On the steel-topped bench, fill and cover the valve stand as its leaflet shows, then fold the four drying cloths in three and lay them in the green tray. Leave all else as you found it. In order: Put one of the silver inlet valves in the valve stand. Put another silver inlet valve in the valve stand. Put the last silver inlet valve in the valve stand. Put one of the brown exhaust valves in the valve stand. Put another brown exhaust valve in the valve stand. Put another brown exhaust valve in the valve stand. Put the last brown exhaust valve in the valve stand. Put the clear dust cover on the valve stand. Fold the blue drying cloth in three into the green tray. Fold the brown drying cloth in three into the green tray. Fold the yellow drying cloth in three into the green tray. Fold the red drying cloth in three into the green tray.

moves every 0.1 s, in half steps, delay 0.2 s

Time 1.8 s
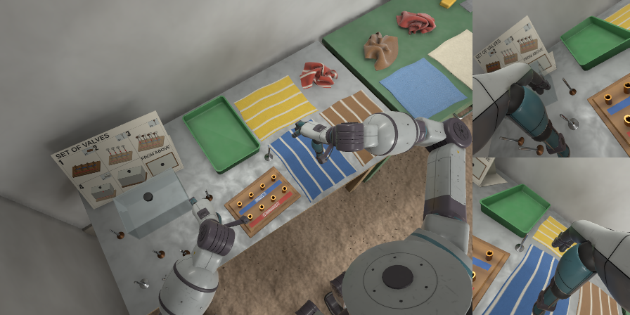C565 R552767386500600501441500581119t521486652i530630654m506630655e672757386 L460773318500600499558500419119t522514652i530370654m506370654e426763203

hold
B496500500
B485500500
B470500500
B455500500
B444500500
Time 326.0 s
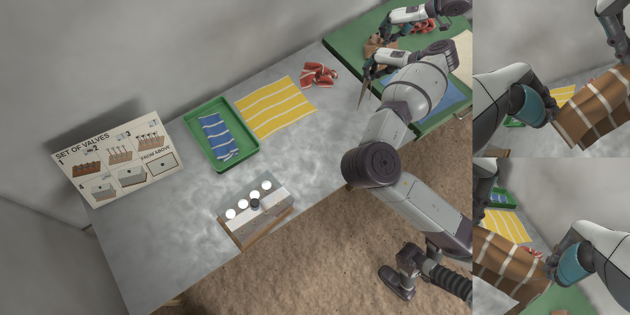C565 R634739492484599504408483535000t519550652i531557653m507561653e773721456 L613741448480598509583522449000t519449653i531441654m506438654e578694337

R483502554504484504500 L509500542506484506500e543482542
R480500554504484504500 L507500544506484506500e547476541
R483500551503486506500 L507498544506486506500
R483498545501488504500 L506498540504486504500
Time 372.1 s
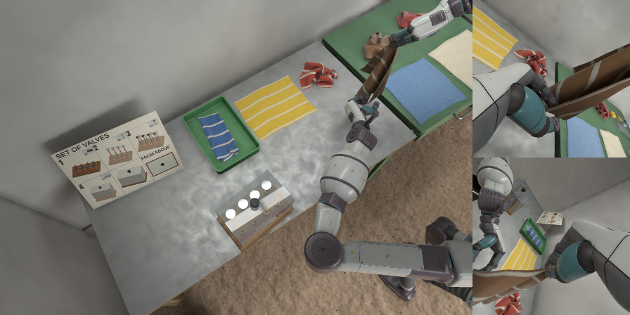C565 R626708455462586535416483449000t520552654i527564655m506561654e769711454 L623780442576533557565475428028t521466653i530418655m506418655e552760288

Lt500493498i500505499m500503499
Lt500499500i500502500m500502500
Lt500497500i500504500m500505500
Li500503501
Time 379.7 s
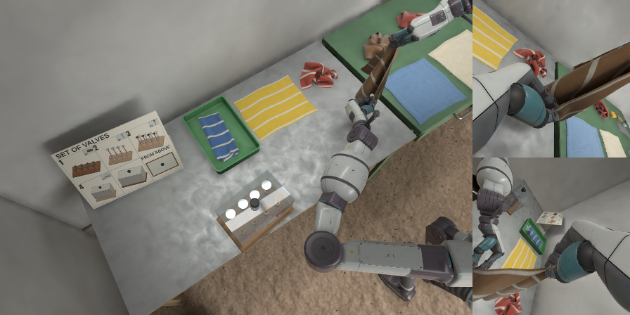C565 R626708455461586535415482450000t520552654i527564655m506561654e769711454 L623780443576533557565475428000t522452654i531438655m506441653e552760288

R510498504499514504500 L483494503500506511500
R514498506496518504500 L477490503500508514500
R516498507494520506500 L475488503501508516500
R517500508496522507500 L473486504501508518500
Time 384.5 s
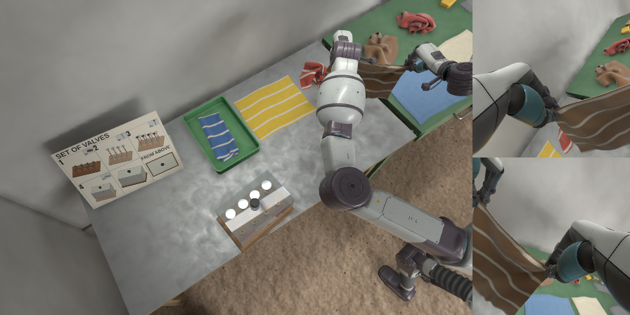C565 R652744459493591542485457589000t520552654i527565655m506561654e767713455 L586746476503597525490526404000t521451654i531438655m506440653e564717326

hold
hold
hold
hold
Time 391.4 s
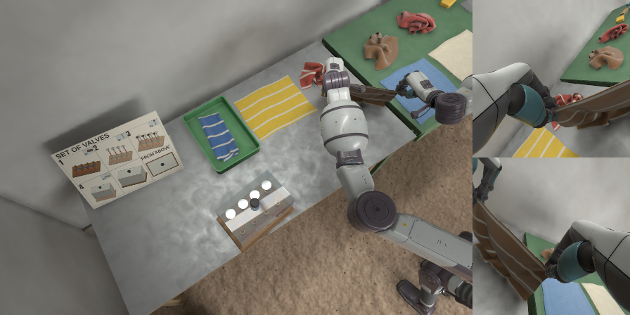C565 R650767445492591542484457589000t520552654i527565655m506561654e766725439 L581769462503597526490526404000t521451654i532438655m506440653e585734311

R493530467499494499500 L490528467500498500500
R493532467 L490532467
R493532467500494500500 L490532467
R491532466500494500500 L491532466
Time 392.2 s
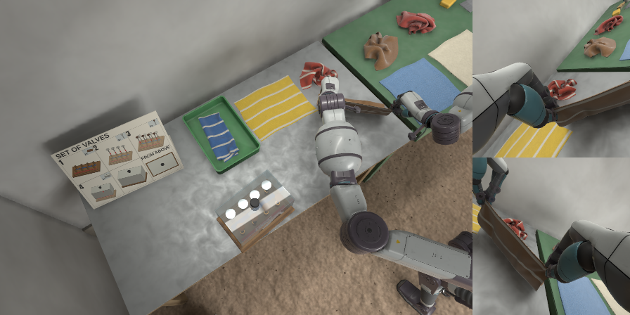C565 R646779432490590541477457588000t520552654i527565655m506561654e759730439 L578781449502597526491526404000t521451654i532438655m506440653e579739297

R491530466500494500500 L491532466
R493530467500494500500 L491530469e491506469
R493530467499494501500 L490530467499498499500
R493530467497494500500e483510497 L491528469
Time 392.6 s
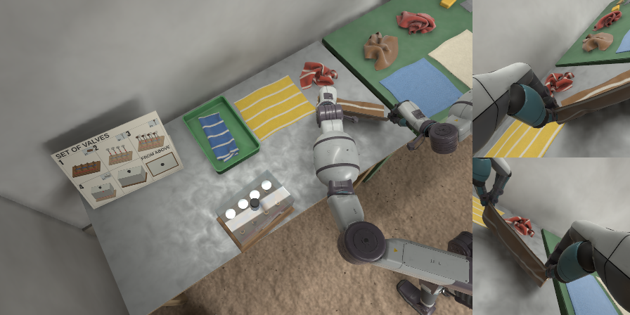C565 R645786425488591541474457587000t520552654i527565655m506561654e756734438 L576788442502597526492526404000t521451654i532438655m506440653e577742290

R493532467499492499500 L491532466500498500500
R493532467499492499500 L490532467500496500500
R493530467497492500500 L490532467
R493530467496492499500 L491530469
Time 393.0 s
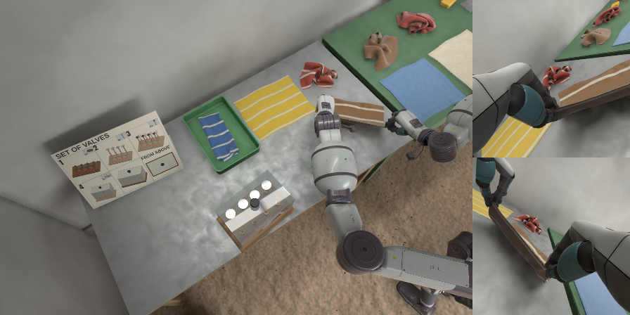C565 R643792418486591539470458586000t520552654i527565655m506561654e752736438 L574794435502597526494526404000t521451654i532438655m506440653e575744283

R493530467497490497500e486512497 L493530467500498500500
R491530466497490497500e486512497 L490530465500496500500
R491530466497492500500e486514497 L491532466500496500500
R493530467497492500500e484514496 L490530467500496500500
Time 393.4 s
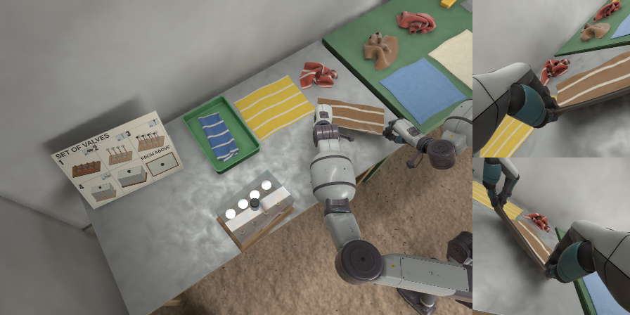C565 R641798412485592537464460584000t520552654i528565655m506561654e750740437 L573800429501597526496526404000t521451654i532438655m506440653e574746276

R494528472497492500500 L493530470
R494524475499492499500 L493524473499498499500
R496520479499494499500 L493518479499498499500e499498482
R497518480499494499500 L494516483
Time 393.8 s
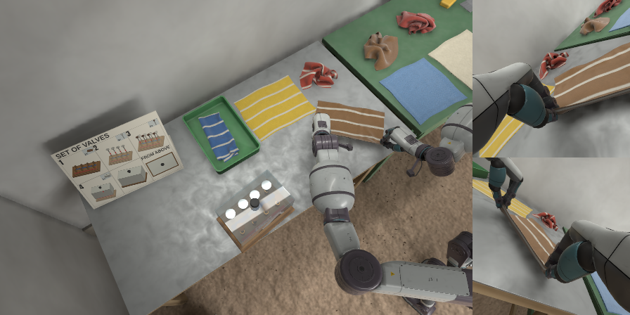C565 R640804406483592535460462583000t520552654i528565655m506561654e747743436 L571806422501597526498526403000t521451654i532438655m506440653e573748270

R497512486 L496512487499498501500
R499510490 L497510492
L499504496
hold
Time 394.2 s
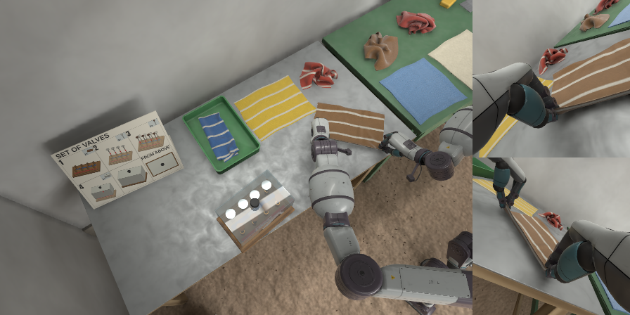C565 R639807403483593534457462582000t520552654i528565655m506561654e745745436 L570808420500597525499525403000t521451654i532438655m506440653e573748268

hold
hold
R501494504 L500494506
R503488511500502500500 L501488513
R506480517500504500500 L504480518500502500500
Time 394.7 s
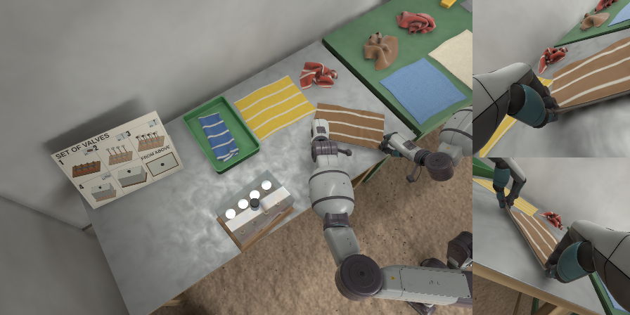C565 R639807403483593534457462582000t520552654i528565655m506561654e745745436 L570809420501597525499525403000t521451654i532438655m506440653e573748268

R507476524501506501500 L506476523
R507470530501508501500e517480506 L507470530500504500500
R509466534501508501500e514472503 L509464534
R510462535503508500500e514474503 L510460538500504500500
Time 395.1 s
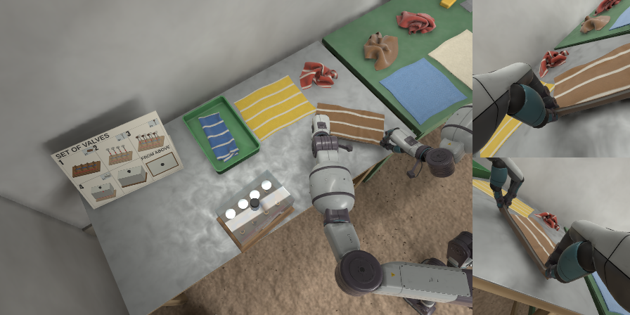C565 R640802407484592535461462584000t520552654i528565655m506561654e748742437 L571804424501597525498525403000t521451654i532438655m506440653e573747272

R511460537503510500500e518478504 L510460538500504500500
R510458538503510500500e517480503 L510460541501504501500
R509460540504510501500e517478503 L507460538501504501500
R510462538503510500500e517480503 L510462538500504500500
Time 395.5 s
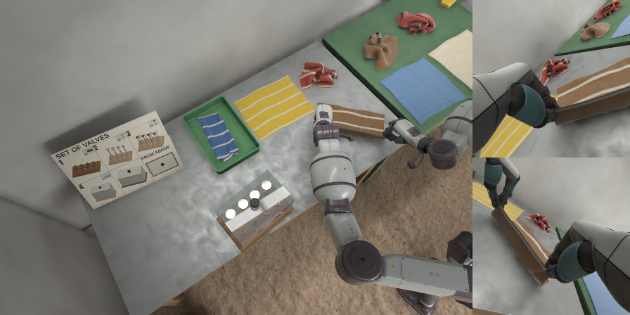C565 R642794415485592537467460585000t520552654i528565655m506561654e751737438 L573796432502597525495526403000t521451654i532438655m506440653e574744280

R510458538501510501500e520478503 L509458537501504499500
R510460535501508501500e520478503 L510460538
R510462535503506500500 L510460535500502500500
R509460537501506499500 L510458538
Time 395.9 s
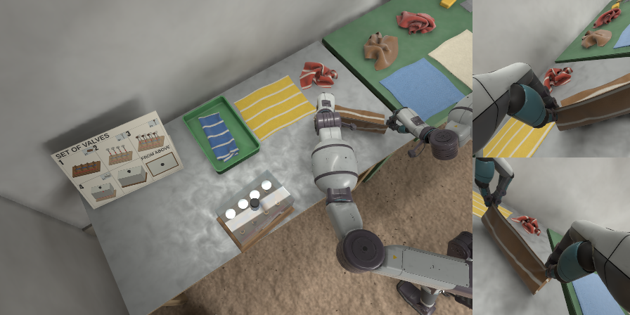C565 R644786422487591539472459587000t520552654i528565655m506561654e755733438 L575788439503597526493526404000t521451654i532438655m506440653e576742287

R510458538500506500500 L509458537e511478537
R510458538500506500500 L509458537500502500500e513476538
R509458537500506500500 L510458535
R509458537500506500500 L510458535
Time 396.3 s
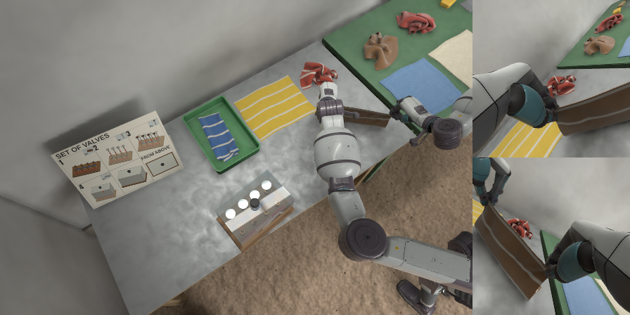C565 R646778430489591540476458588000t520552654i527565655m506561654e760729439 L577780447503597525492526404000t521451654i532438655m506440653e578738295

R509460537500506500500e520476500 L509460537
R509460537e523476500 L509458537501502501500
R510458535500504500500e518480499 L511458537
R510458535500506500500e520480500 L510458535
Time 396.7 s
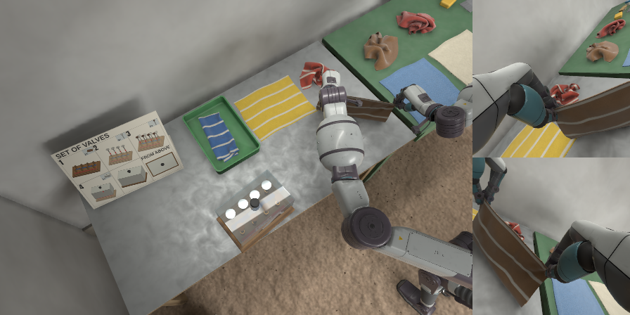C565 R648769437490591540479458588000t520552654i527565655m506561654e764725439 L579771454504597525491526404000t521451654i532438655m506440653e581735303

R509458537501506501500e516480499 L509460537
R510460538501506501500e518482499 L509462537500502500500
R510462538500506500500e516484499 L510460538
R510464541499506499500e516484499 L511464542499502501500
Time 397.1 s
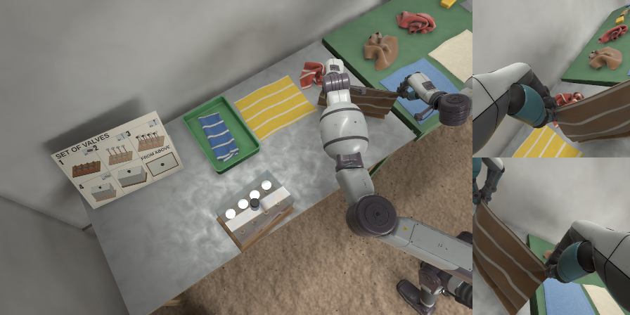C565 R650761445491591541482458589000t520552654i527565655m506561654e767721438 L581763462504597526490526404000t521451654i532438655m506440653e585731311

R510466544499506499500 L511466545499502501500
R513472547497506500500 L513474547496502501500
R511476548497506500500 L513476547496502501500
R511480545497506500500 L513478544496502501500
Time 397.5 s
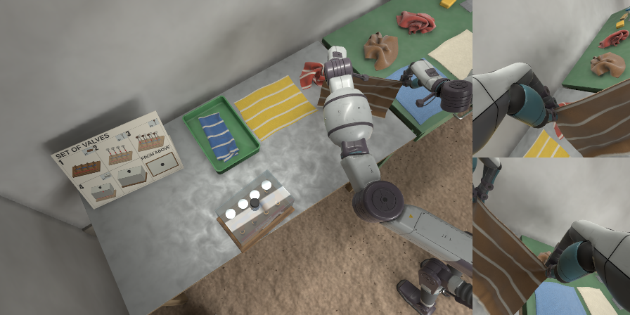C565 R652754453494592540486460590000t520552654i527565655m506561654e770719438 L583756470504597524488525404000t521451654i532438655m506440653e592728322

R511482540497506500500 L510480541496502501500
R510484533497504500500e510492499 L506482534
R507486527497504500500e507492499 L507486527499502501500
R506490520e507492499 L504492518499502501500
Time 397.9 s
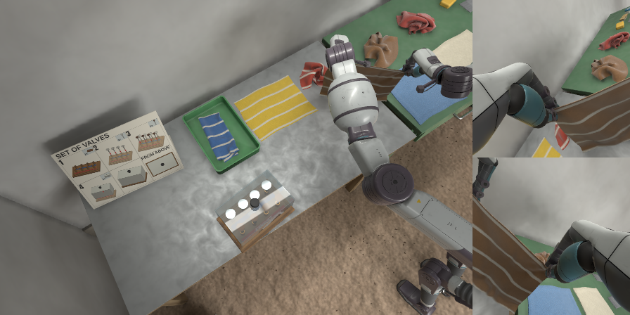C565 R654750461495593538489462592000t520552654i527565655m506561654e773718438 L585752479504598521487522403000t521451654i532438655m506440653e600726334

R503492514 L503494514
R501496507
hold
L500500500
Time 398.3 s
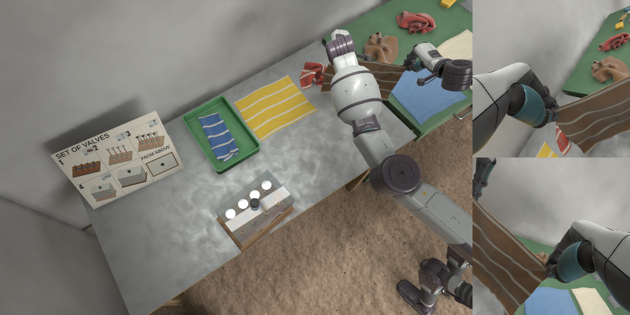C565 R655749464496593537490463592000t520552654i527565655m506561654e773717438 L586751482504598520486521403000t521451654i532438655m506440653e605725339

hold
hold
hold
hold
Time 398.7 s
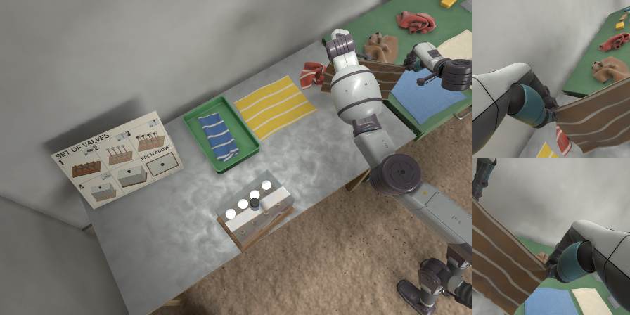C565 R655749464496593537490463592000t520552654i527565655m506561654e773717438 L586751482504598521486521403000t521451654i532438655m506440653e605725339

hold
hold
hold
hold
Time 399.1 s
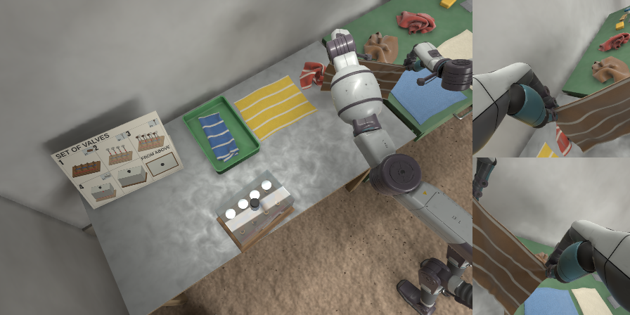C565 R655749464496593537490463592000t520552654i527565655m506561654e773717438 L586751482504598521486521403000t521451654i532438655m506440653e604725339

hold
hold
hold
hold
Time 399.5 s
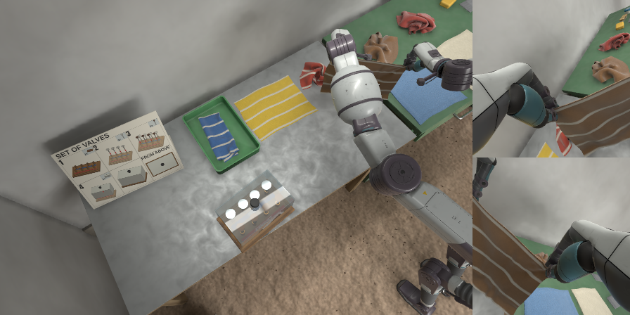C565 R655749464496593537490463592000t520552654i527565655m506561654e773717438 L586751482504598521486521403000t521451654i532438655m506440653e604725339

hold
hold
hold
hold
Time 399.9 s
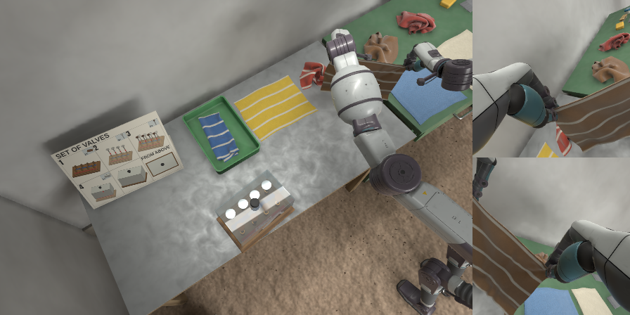C565 R655749464496593537490463592000t520552654i527565655m506561654e773717438 L586751482504598521486521403000t521451654i532438655m506440653e604725339

hold
hold
hold
hold
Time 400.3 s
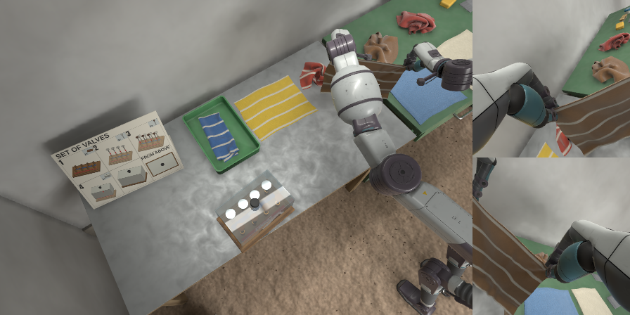C565 R655749464496593537490463592000t520552654i527565655m506561654e773717438 L586751482504598521486521403000t521451654i532438655m506440653e604725339

hold
hold
hold
hold
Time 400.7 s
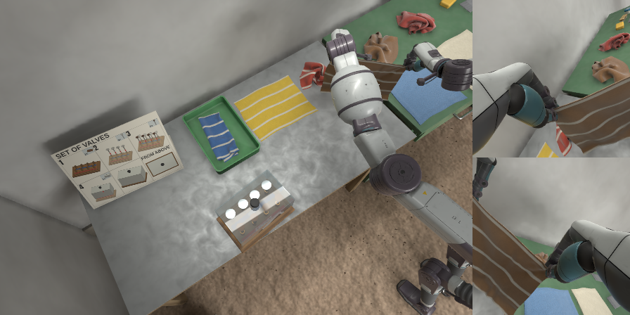C565 R655749464496593537490463592000t520552654i527565655m506561654e773717438 L586751482504598521486521403000t521451654i532438655m506440653e604725339

hold
hold
hold
hold
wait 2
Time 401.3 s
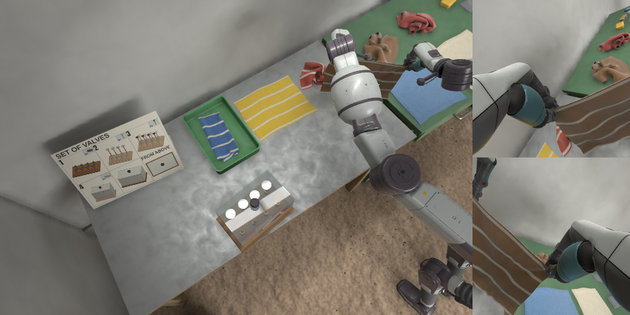C565 R655749464496593537490463592000t520552654i527565655m506561654e773717438 L586751482504598521486521403000t521451654i532438655m506440653e604725339

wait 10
R500500494 L499500493
R497500489 L496500487
R493500479500498500500 L493498479
R491498472500496500500 L493498473
R491498466499494499500 L490498465500498500500e466494452
R491498460499494499500 L490498459e463494446
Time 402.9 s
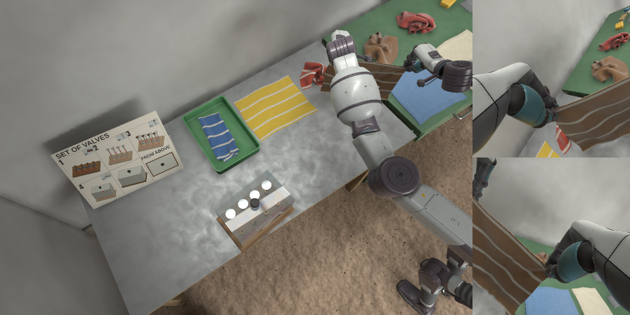C565 R654749462495593537489463592000t520552654i527565655m506561654e772717438 L585751479504598521486521403000t521451654i532438655m506440653e601725334

R489498452500494500500 L487498451503498500500e456494439
R486500443500492500500 L487498445e456500434
R483496443500492500500 L484494442501498499500
R486502441499490499500 L486500441
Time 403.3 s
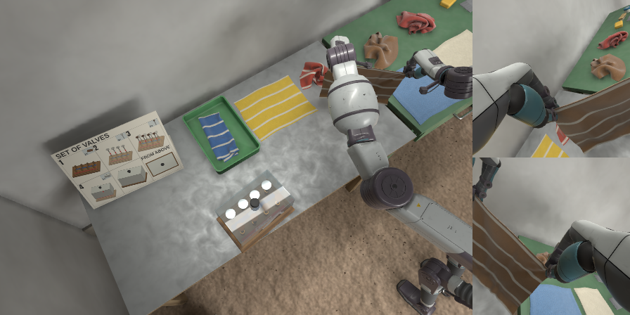C565 R652748453494593537485462591000t520552654i527565655m506561654e770715437 L583751470503598522487522403000t521451654i532438655m506440653e592723322

R484496445499492499500e483490497 L486498443501498499500
R486498443499492499500e482486496 L487498442501498499500
R484498442500492500500 L486498441501498499500
R486500441500490500500 L486498441500498500500
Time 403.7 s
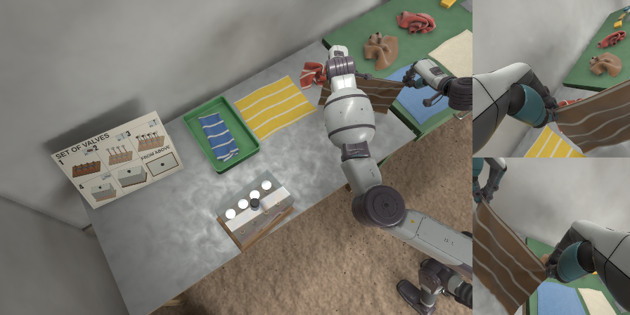C565 R649748442492593536479463590000t520552654i527565655m506561654e766714437 L581751459503597523489523403000t521451654i532438655m506440653e585724309

R486502443499490499500 L484502442500498500500
R486504443499490499500 L486504443500498500500
R484504445499492499500e472494494 L486504443e481502442
R486504443500492500500e475492494 L486504443501498499500e483498441
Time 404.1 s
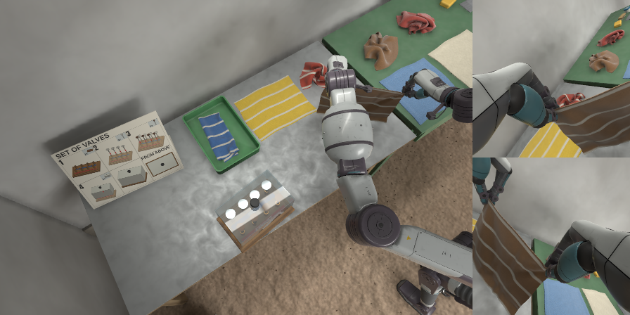C565 R646748430490593536473463589000t520552654i527565655m506561654e762714436 L578750447502597524491524403000t521451654i532438655m506440653e580725296

R486504443500492500500e476494496 L484504442
R487508442500490500500e472500494 L484508442499498499500
R484506442497490500500e469494492 L486506443499498499500
R483506443497490500500e473474487 L487506445500496500500
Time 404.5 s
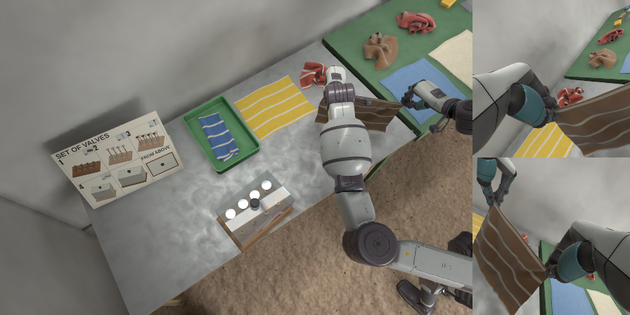C565 R643750418487593535468463587000t520552654i527565655m506561654e756713435 L575752435502597525492525403000t521451654i532438655m506440653e576726284

R487506448500492500500e475462483 L486508446
R489506452500492500500e476470484 L486506452
R490504459500494500500e480484492 L487502459
R491504466499494499500 L491506466500498500500
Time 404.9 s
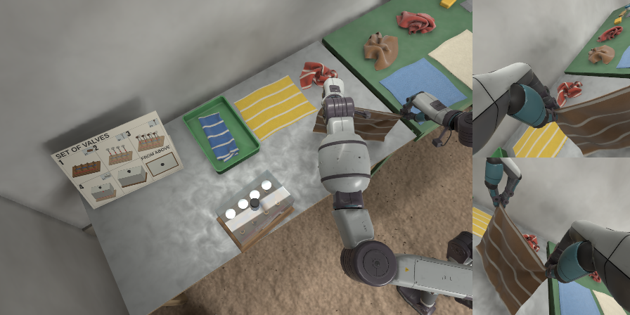C565 R640751407485593534463462585000t520552654i528565655m506561654e751708432 L572753424501597525494525403000t521451654i532438655m506440653e574727273

R494504472 L491506472
R496504476500496500500 L494504475
R496502482 L494502480
R496500487500496500500 L499500487
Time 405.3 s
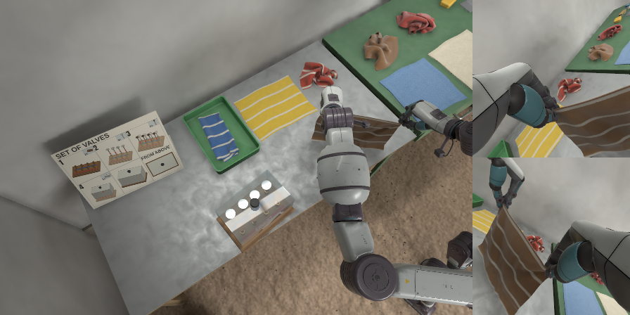C565 R638752401485593534460463584000t520552654i527565655m506561654e747707431 L570754417501597525495525403000t521451654i532438655m506440653e574728267

R497500494 L500500494
hold
R500500500
hold
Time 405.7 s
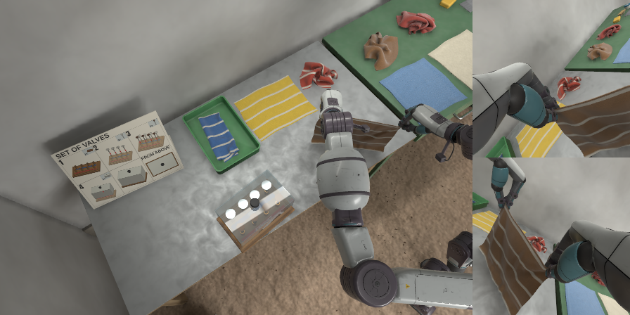C565 R638752398484593533458463583000t520552654i527565655m506561654e746707431 L570754415501597525495525403000t521451654i532438655m506440653e573728265

hold
hold
hold
hold
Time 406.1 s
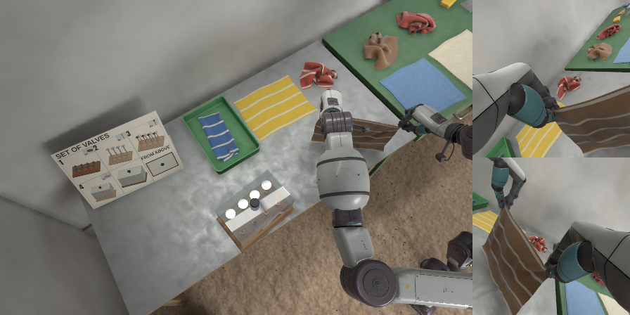C565 R638752398484593533458463583000t520552654i528565655m506561654e746707431 L570754415501597525495525403000t521451654i532438655m506440653e573728265

hold
R500502500 L500502500
R501506501 L500506503
R501510504 L500510506501500499500
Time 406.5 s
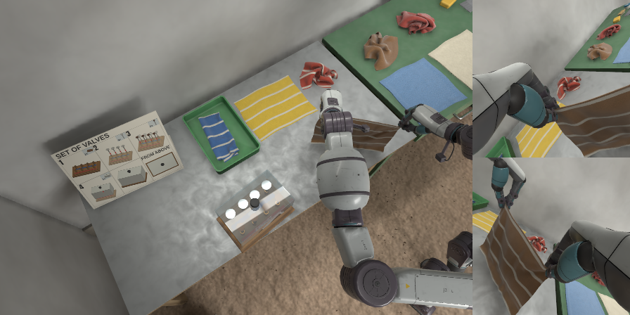C565 R638752398484593533458463583000t520552654i528565655m506561654e746707431 L570754415501597525495525403000t521451654i532438655m506440653e573728265

R503516508 L501516510
R504522513 L501522513
R506528517499502501500e513512507 L503526517499500499500
R506530523499504501500 L504528521
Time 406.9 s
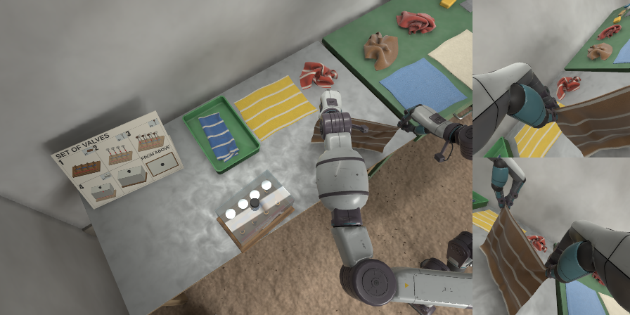C565 R638755400484593533458463583000t520552654i528565655m506561654e747709432 L570757417502597526495526403000t521451654i532438655m506440653e573730266

R506528525496508499500 L506528525497502500500
R507524527494510497500 L506526528496502501500
R506522528492512497500 L506524528494504500500
R507522530492512497500 L507522530494504500500e506494537
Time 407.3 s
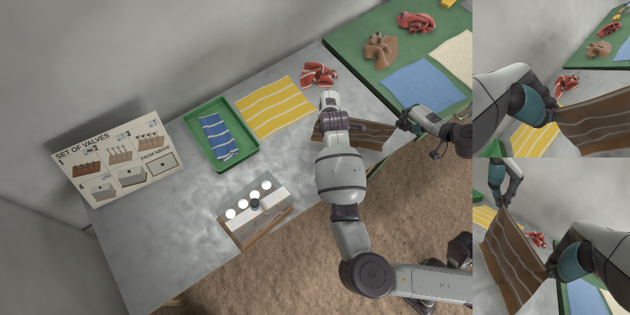C565 R639761404486594532462465586000t520552654i527565655m506561654e749712433 L571763421502597524495524403000t521451654i532438655m506440653e574731271

R506522528492512497500 L506522528493504501500e506496540
R507522527494512497500e504490499 L507520530494504503500e506500540
R509526528493512496500e506476494 L507528527494504500500e506508537
R504518530494512497500e507474496 L506518531497504500500
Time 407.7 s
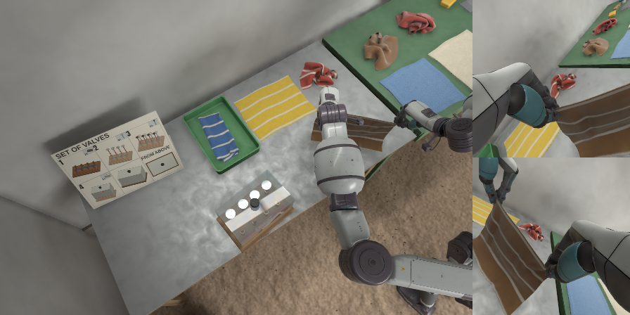C565 R641766410490596527469471591000t520552654i527565655m506561654e750715434 L572768427502598519492519402000t521451654i532438655m506440653e575732279

R509526528494512497500 L506526528496504501500
R509526528496510499500 L509526531496504501500
R509528531494508500500 L507530530496504501500
R509530531494508500500 L507528530496502501500
